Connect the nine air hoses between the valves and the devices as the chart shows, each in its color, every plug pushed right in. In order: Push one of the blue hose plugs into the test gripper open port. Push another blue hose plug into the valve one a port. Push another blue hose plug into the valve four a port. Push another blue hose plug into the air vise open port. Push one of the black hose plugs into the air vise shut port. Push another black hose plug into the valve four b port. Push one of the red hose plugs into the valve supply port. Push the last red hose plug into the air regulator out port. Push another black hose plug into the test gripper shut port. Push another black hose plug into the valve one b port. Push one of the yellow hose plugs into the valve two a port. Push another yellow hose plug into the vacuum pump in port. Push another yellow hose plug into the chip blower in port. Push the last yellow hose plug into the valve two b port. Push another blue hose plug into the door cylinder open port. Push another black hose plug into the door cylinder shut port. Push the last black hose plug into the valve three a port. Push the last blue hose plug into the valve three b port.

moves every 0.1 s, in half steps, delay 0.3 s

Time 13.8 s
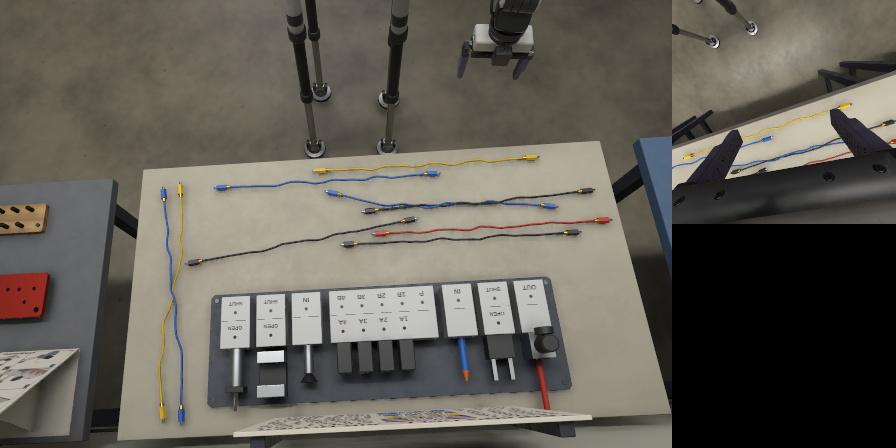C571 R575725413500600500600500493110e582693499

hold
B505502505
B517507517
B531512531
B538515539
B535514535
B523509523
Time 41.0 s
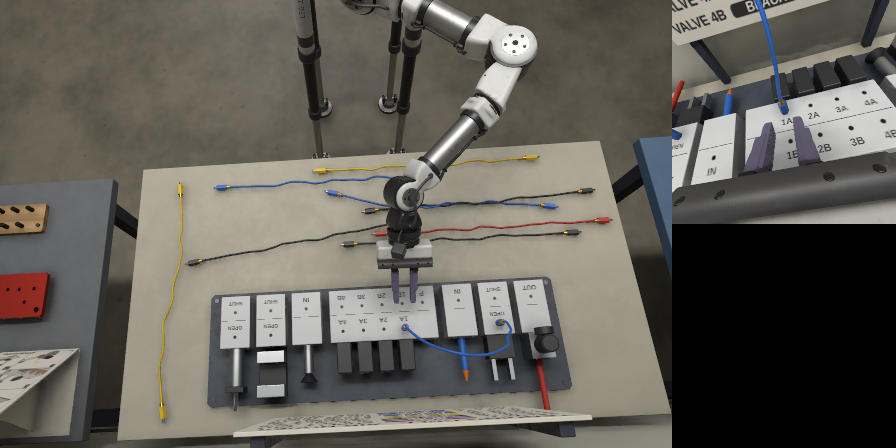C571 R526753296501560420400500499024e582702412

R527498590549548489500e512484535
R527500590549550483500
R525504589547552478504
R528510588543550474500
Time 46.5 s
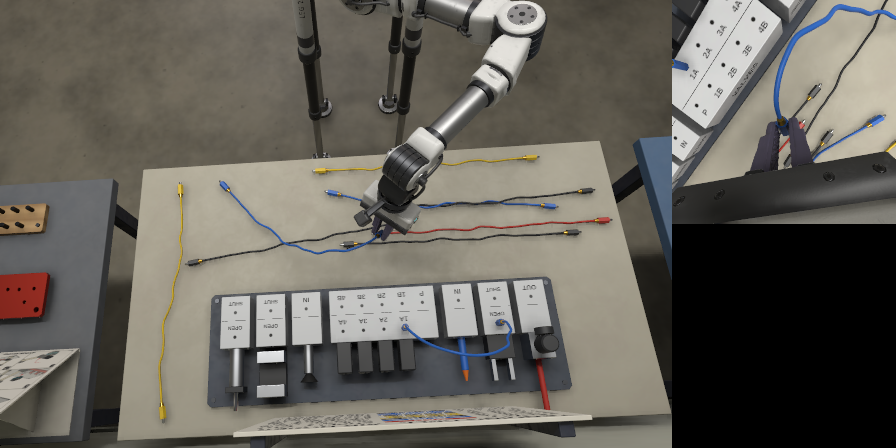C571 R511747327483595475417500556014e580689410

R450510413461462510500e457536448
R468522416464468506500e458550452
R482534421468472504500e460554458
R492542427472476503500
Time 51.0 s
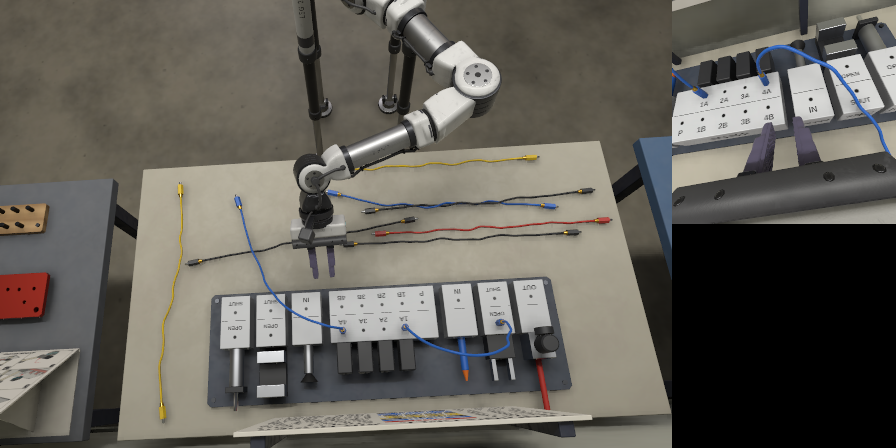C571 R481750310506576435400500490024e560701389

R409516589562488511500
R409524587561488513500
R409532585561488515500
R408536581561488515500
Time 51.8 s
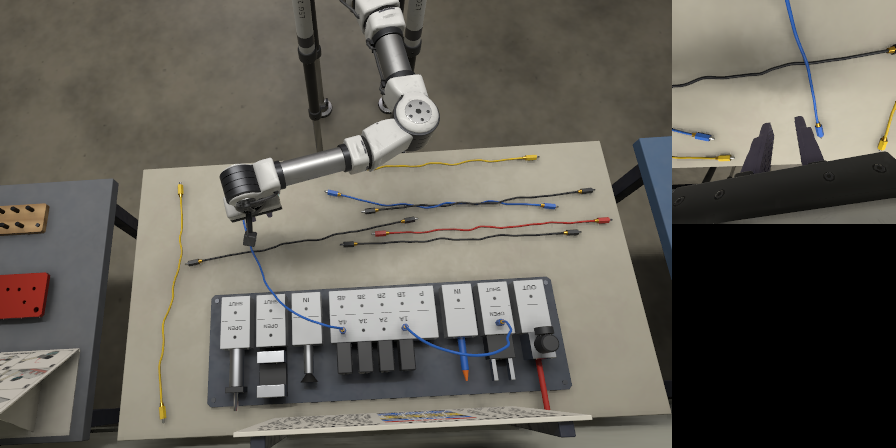C571 R443757347495598517404500473028e530709375

R456526536529494512500
R473516523518496509500
R487508509508498504500
hold
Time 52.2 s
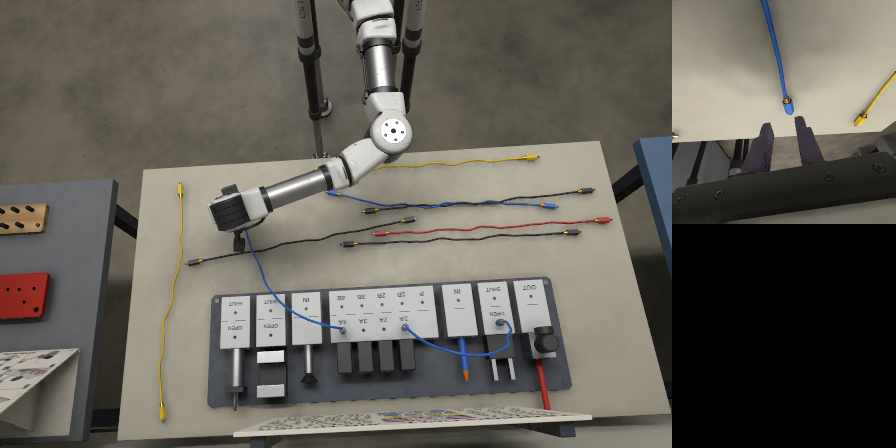C571 R428766360483585549406501466028e518722374

R500500500
hold
R500502500
R502514502
R502528504500502500500
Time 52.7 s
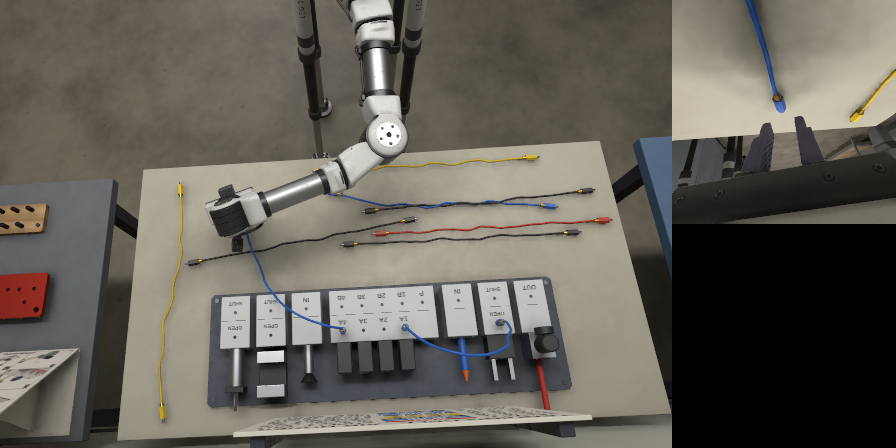C571 R426768362480582554406500465028e516726375

R500534504
R500534502500502500500
R500530502
R500524500
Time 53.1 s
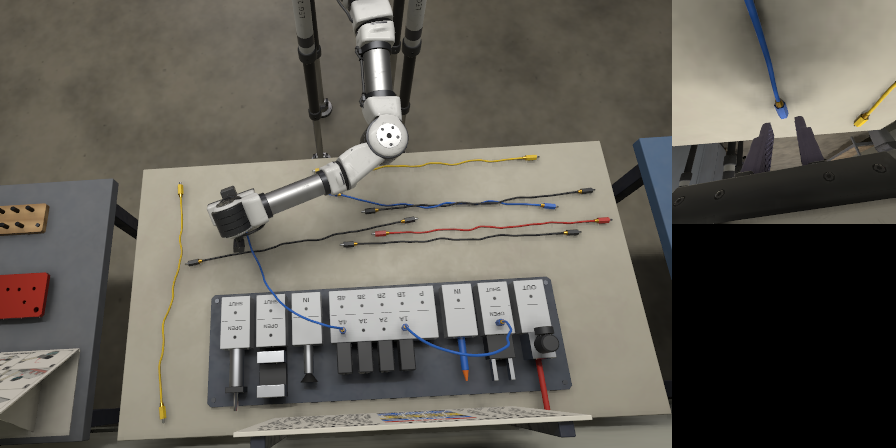C571 R426771362480582554406500466028e516727375

R500514500
hold
R500504500500500500472
hold
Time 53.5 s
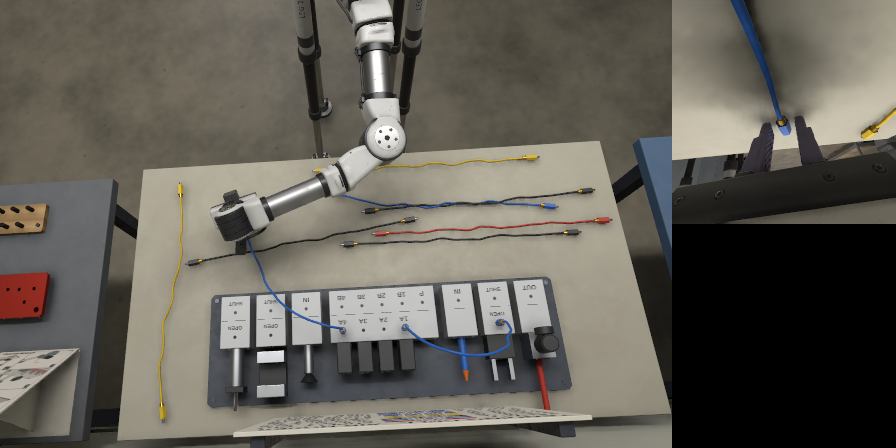C571 R426777362481582554406500466028e516730376

hold
hold
hold
hold
hold
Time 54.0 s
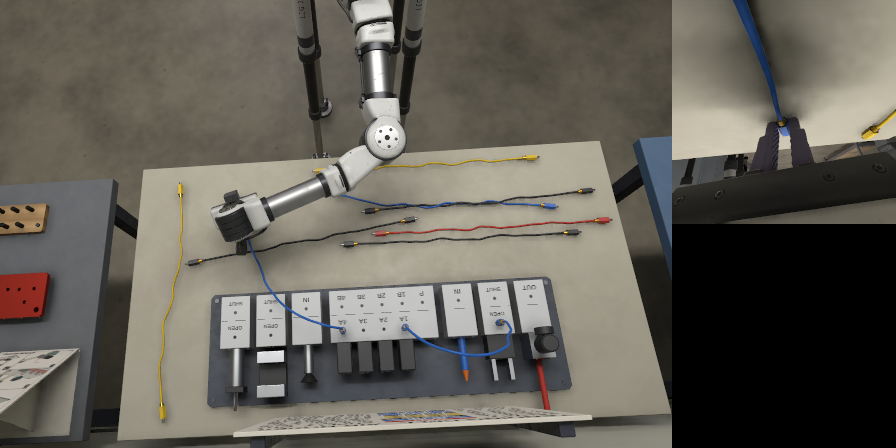C571 R426777362481582554406500466014e516730376

hold
R498488500496502500500
R498468500494502498500
R500436496488502495500
R505412488480504493500e505444488
R518410457465508488500e503424486
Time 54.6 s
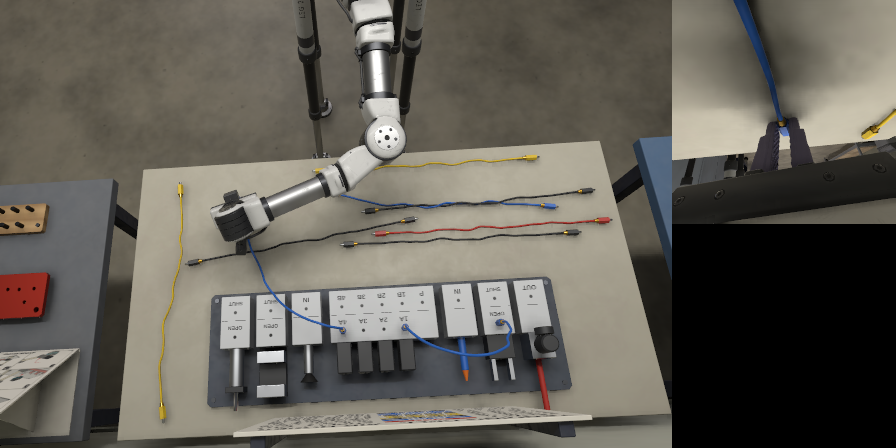C571 R426776362481582554406500467014e516730376

R532424424451510483500e505410488
R541442396441512483500e506414492
R546458384435512483500
R550468380433512483500
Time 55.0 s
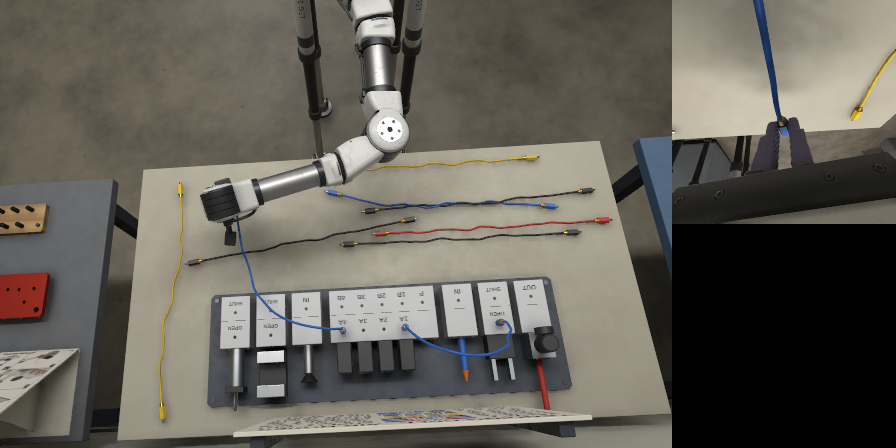C571 R428760358487591540405500470014e516718373

R550470378433514484500
R550472378433514486500
R550476380433514488500
R546486384434512491500
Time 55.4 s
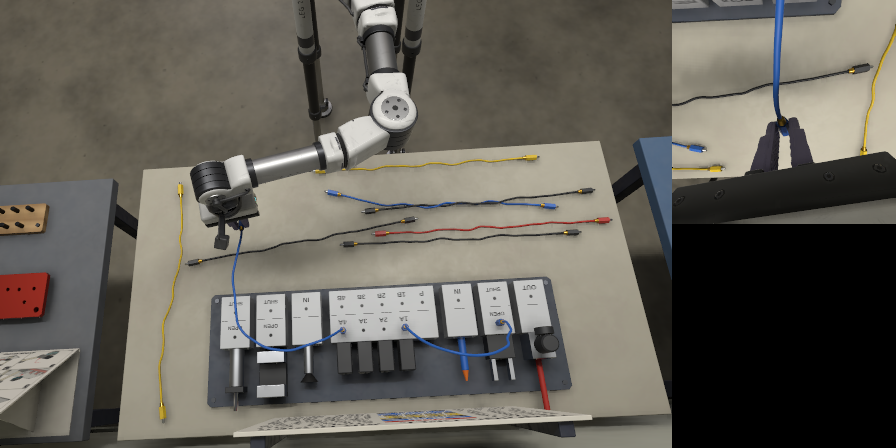C571 R437750335501600495402500478014e519701372

R540500390440512493500
R527516399450510495500
R519530407460508498500
R510542416468506498500
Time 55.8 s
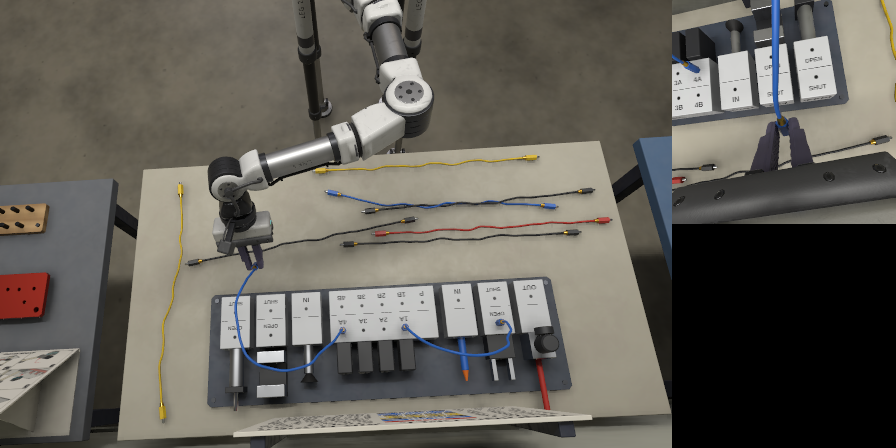C571 R447745309507586449401500488014e527694374

R506548426474506499500
R503540444482504499500
R502530464488502499500
R499516482494502500500
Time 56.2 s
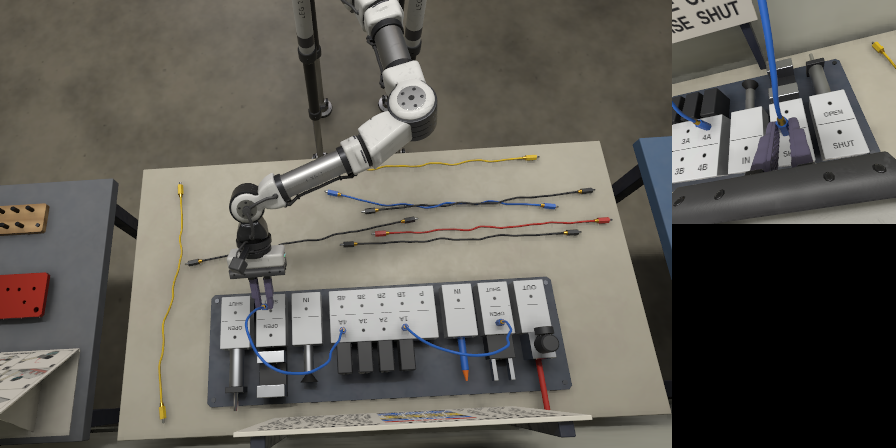C571 R452750288505566425400500493014e528699374

hold
hold
hold
hold
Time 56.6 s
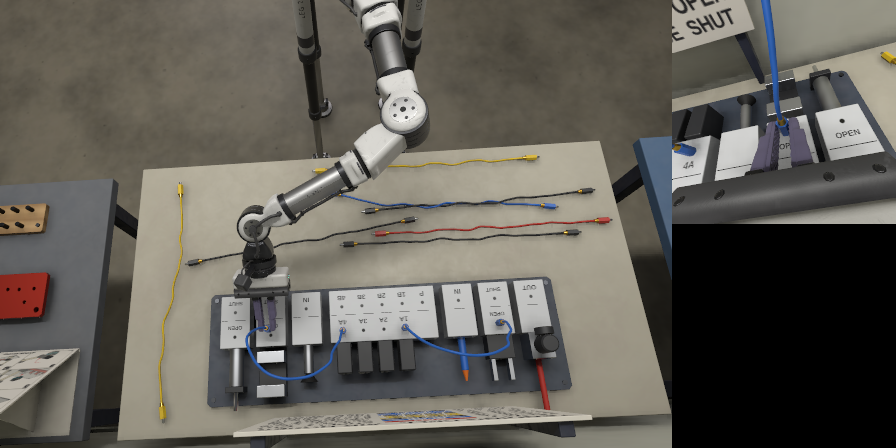C571 R452756280504558419400500496014e526704374

hold
hold
hold
hold
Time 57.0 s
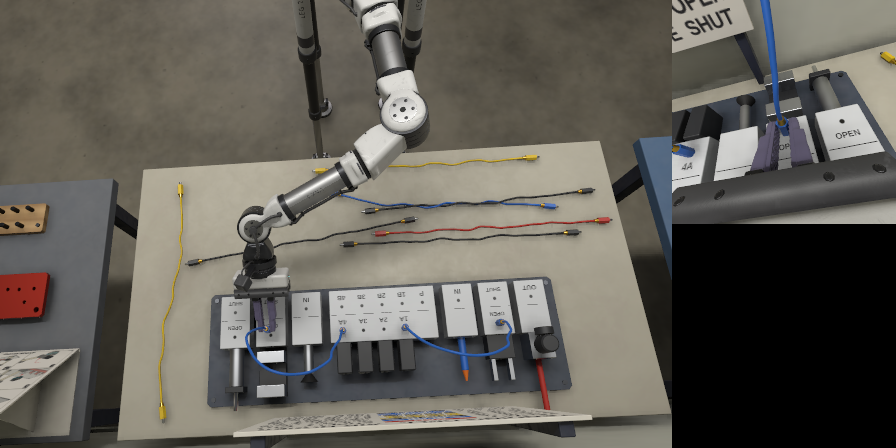C571 R452756279504558419400500496014e526705374

R502506494
R503512488
R501516490
R500516494
R500518498
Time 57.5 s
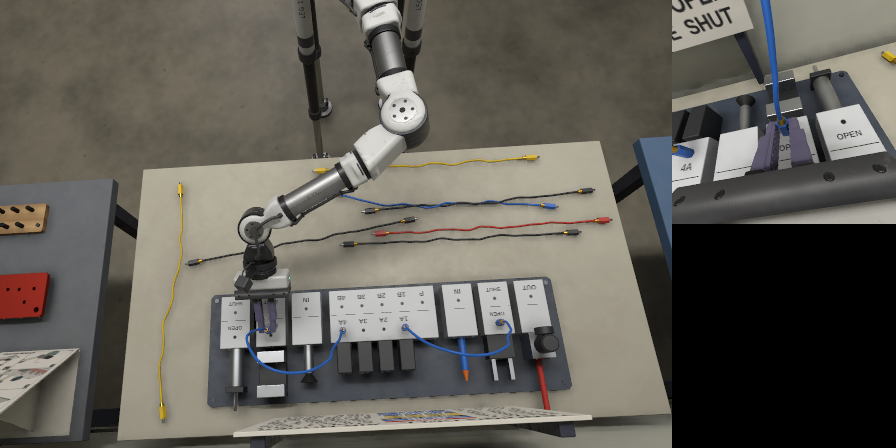C571 R452757279504558419400500496014e526705374

R500518500
R502520500
R500522500500500500500
R500528500
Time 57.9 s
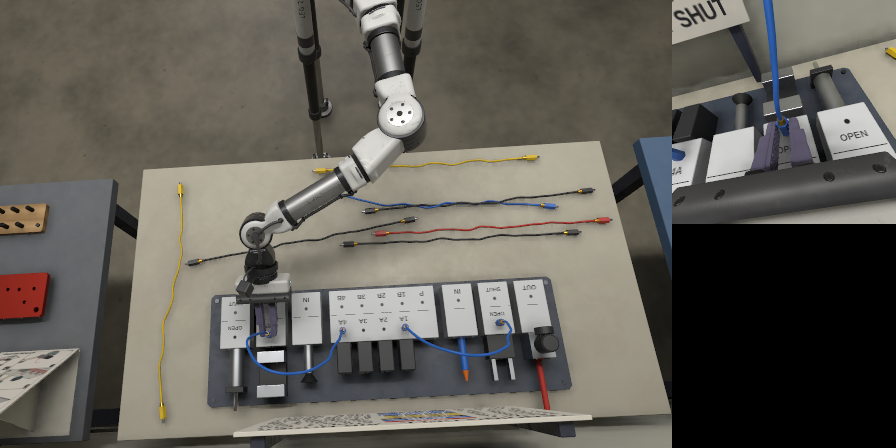C571 R452761277504558418400500496014e525707373

R500532500
R502528500
hold
hold
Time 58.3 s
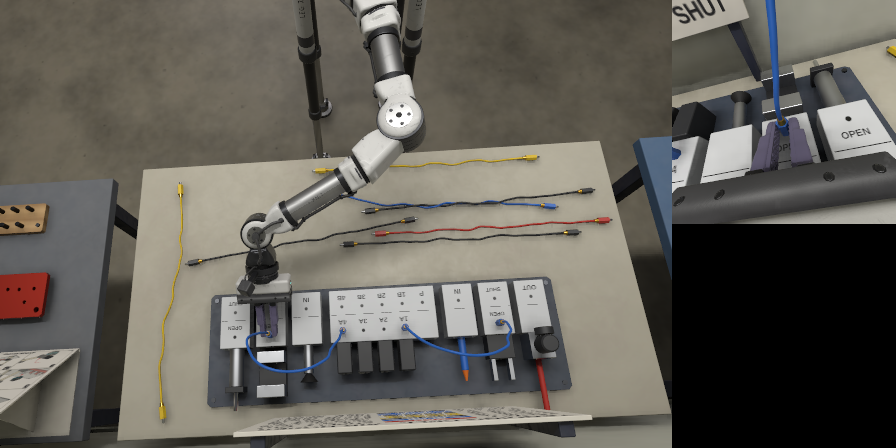C571 R452762277504556417400500496014e524709373

R500516500506500500514
R500508500506500500510
R500506500
hold
hold
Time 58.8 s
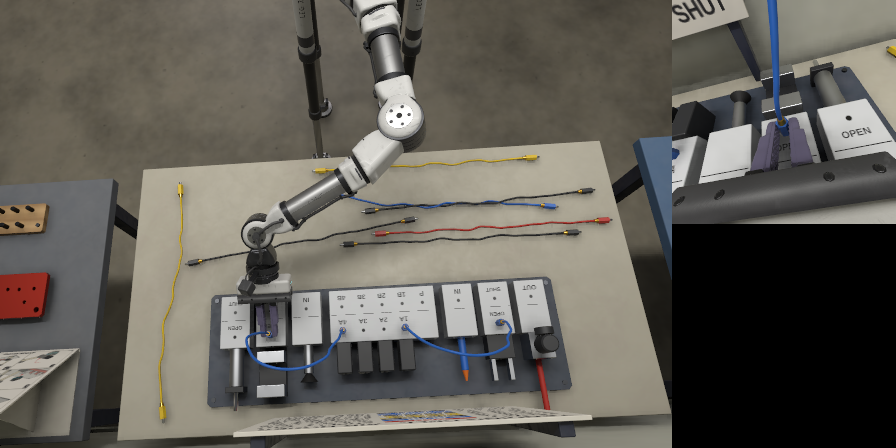C571 R452762277503556417400500496014e525709373

hold
hold
hold
R501490512
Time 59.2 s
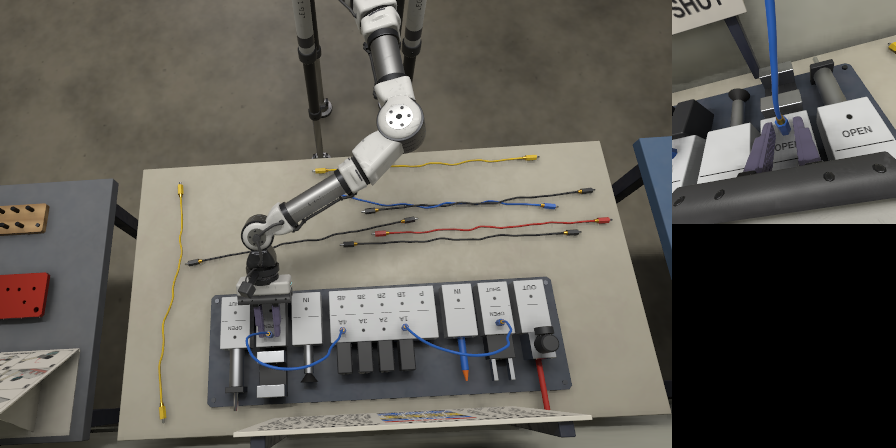C571 R452763277503558418400500496024e524709373

R500478530
R497462552
R496452570502498500500e528464505
R506454582510488501500
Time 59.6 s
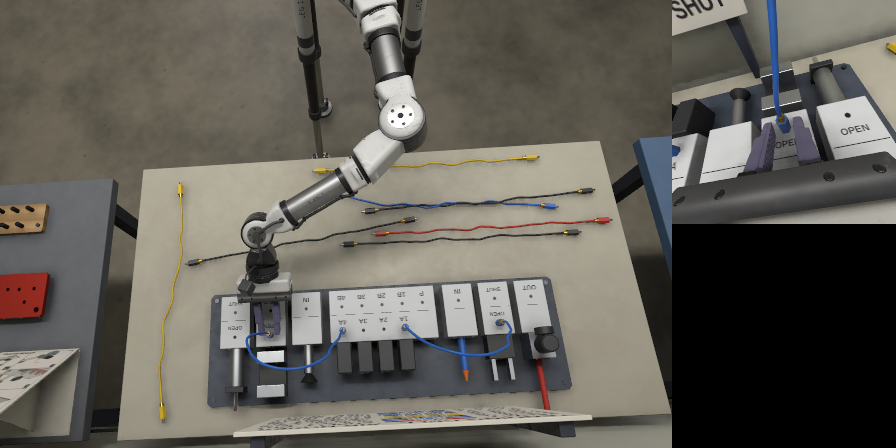C571 R452762279503558418400500496024e525709374

R515462589520480501500
R527476592534468506500
R537486590544456510500
R542494586547450514500
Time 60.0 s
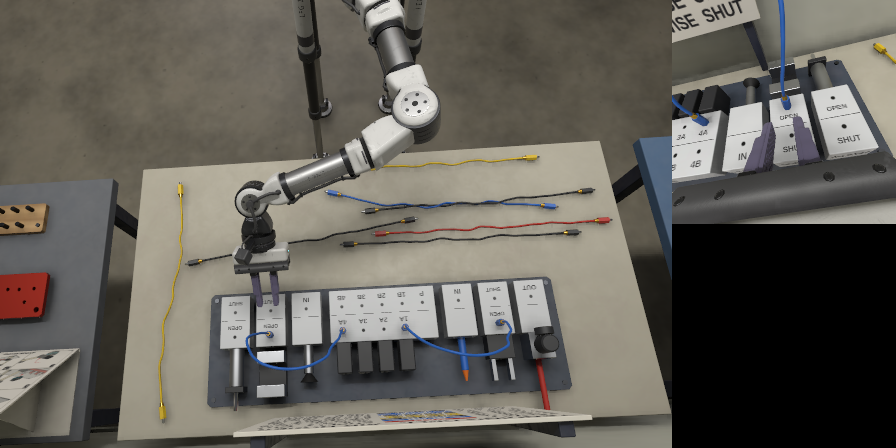C571 R453752295507561421400500491024e531702375

R542498582547450516500
R544502576545450520500
R545506568543450526504
R545510558540450530500
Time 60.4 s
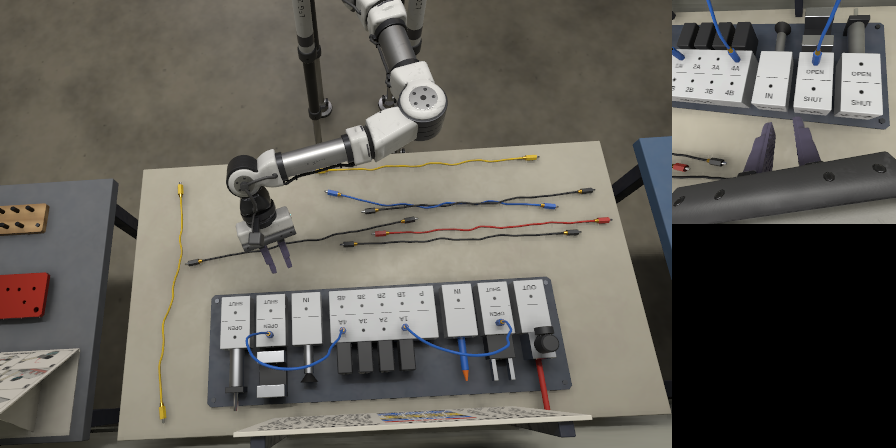C571 R461750314521583448408499460024e533700375

R546514548538450534500
R548520537534450536500e567492529
R549526527530450540500
R551528517526450541500
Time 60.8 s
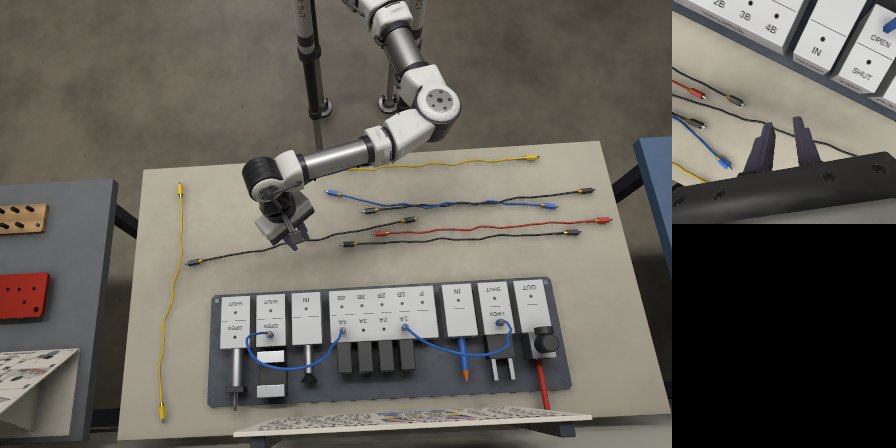C571 R470751328516597483428499430024e540705378

R550534509524452545500
R552538501518452547500
R552540499514452547500
R550538497510456545500
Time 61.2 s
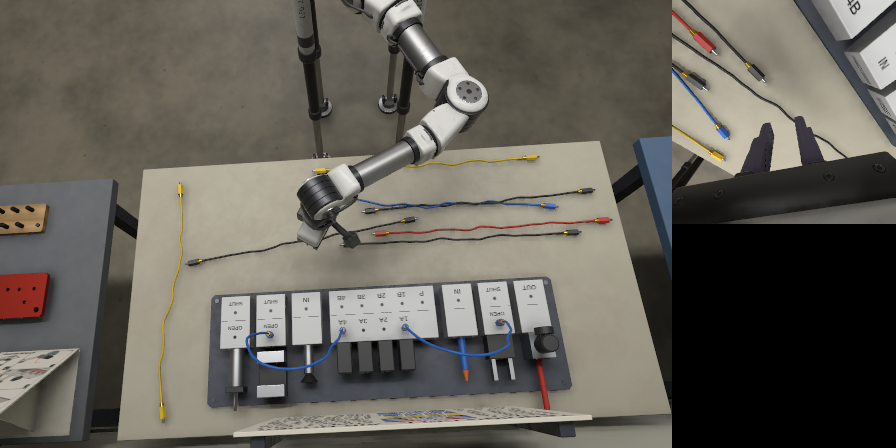C571 R481756333488599505459499409028e555710386

R546534496506460540500
R534526498502470530500
R522518499499480520500
R510508499
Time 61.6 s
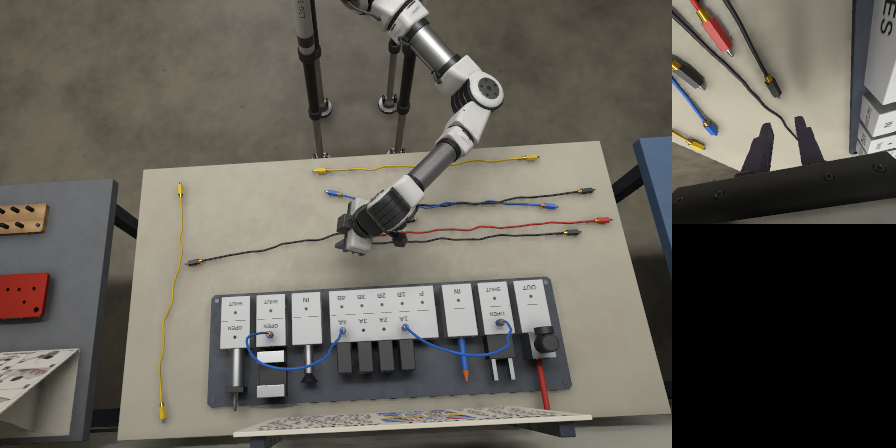C571 R492764332454588504492500400028e569728400

R504502500500498502500
R500500500
hold
R500504500
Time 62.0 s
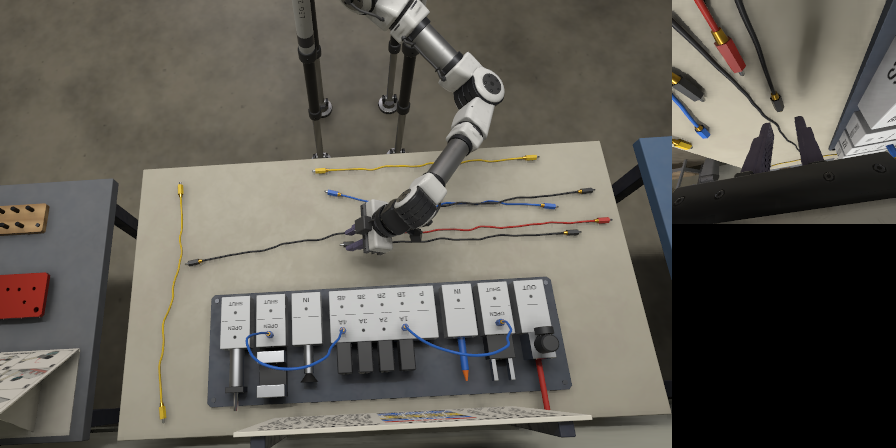C571 R496767332443582497504500400028e573738411

R500516502500502500500
R502528504500504500500
R502532504500504500500
R500532504500504500500
R500530502
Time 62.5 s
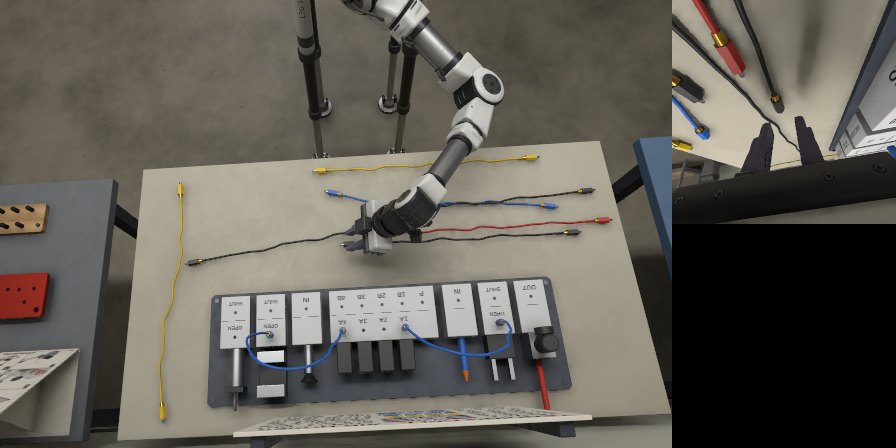C571 R496769332443582498504500400028e573738411

R500526500
R500516500
hold
R500504500500500498473
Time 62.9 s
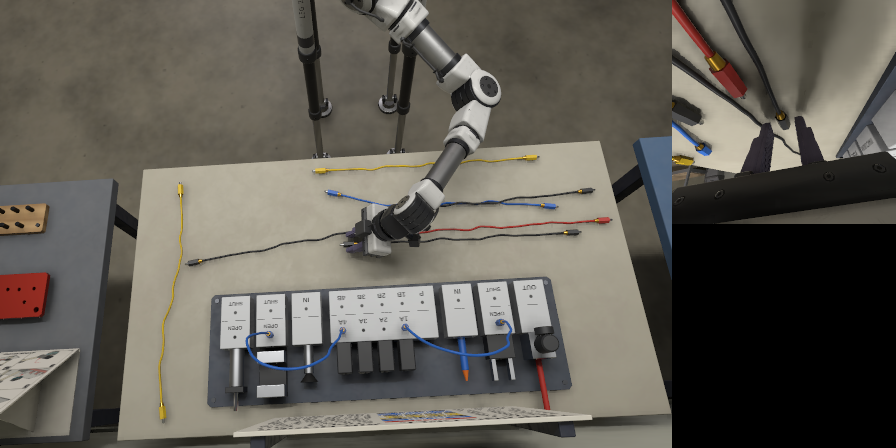C571 R496776333442582500501500400028e572741412

hold
hold
hold
hold
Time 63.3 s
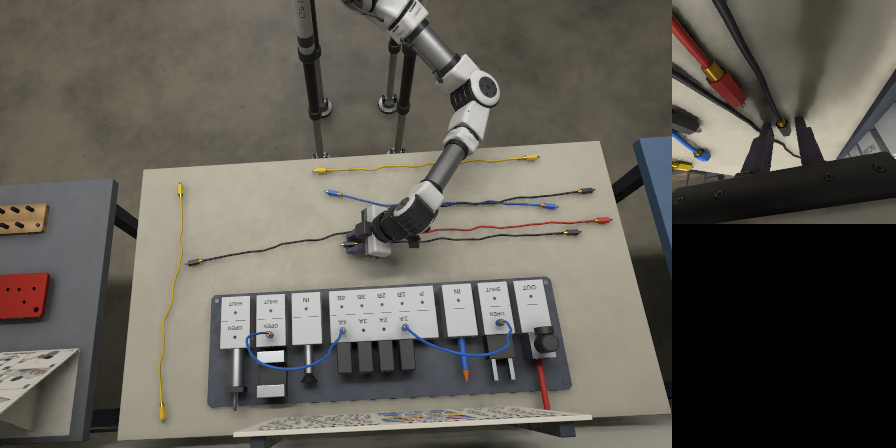C571 R496777333442582499501500400028e572742412

hold
hold
hold
R500488498500502498500
